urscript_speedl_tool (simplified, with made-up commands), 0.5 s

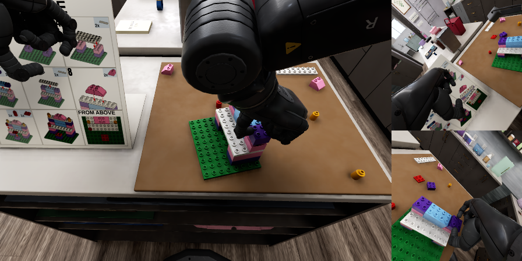R 118 287 209, -1 100 1, 97 1 22, 16, tips 18 25 107, 18 67 108, 6 45 63, -10 43 56, -22 41 51. L -210 166 248, 0 100 0, -37 0 -93, 21, tips 16 -22 107, 17 -72 108, 7 -44 74, -10 -41 66, -21 -39 59. Base. Head 2 42. Camera 387, 0 80 60, 100 0 0

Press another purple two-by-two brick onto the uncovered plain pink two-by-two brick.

right: speedl(in_tool([0.001, 0.000, 0.018, 0.00, 0.01, 0.00]), a=5)
right: rq_move(254)
right: set_thumb([-0.001, 0.008, -0.004])
right: set_index([0.001, -0.009, -0.005])
right: set_middle([0.000, 0.000, 0.000])
right: set_ring([0.000, 0.000, 0.000])
right: set_little([0.000, 0.000, 0.000])
left: speedl(in_tool([0.000, 0.000, 0.000, 0.00, 0.00, 0.00]), a=5)
left: rq_move(198)
left: set_thumb([0.000, 0.000, 0.000])
left: set_index([0.000, 0.000, 0.000])
left: set_middle([0.000, 0.000, 0.000])
left: set_ring([0.000, 0.000, 0.000])
left: set_little([0.000, 0.000, 0.000])
set_base([0.000, 0.000, 0.000])
set_head([0.00, 0.00])
